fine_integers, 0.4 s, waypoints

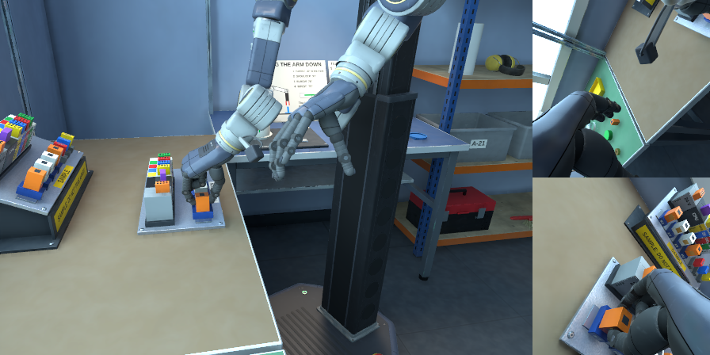R 411 12 853, -7 -22 -97, 94 -34 1, 12, tips 14 27 123, 15 63 125, 7 45 62, -10 43 56, -22 42 50. L 339 280 1004, 15 36 -92, -92 38 0, 96, tips 15 12 123, 21 -106 124, 4 -106 125, -13 -107 122, -28 -104 102. Base. Camera 727 716 1244, -52 -75 -40, -83 56 3
41101,1152,85347,24461,17142,-2772,1200,1361,2738,12348,1523,6333,12473,686,4544,6238,-987,4326,5596,-2184,4166,5047,33855,27994,100381,-15479,23192,3112,9600,1504,1199,12309,2110,-10567,12423,401,-10620,12530,-1255,-10690,12154,-2815,-10437,10222,0,0,0

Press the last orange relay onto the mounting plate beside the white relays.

41204,1141,85304,24475,17179,-2944,0,1452,3127,12257,1622,5941,12381,684,4549,6235,-998,4348,5591,-2147,4169,5038,34145,28021,100313,-15486,23209,3137,9600,1504,1199,12309,2110,-10567,12423,401,-10620,12530,-1255,-10690,12154,-2815,-10437,10222,12,7,4
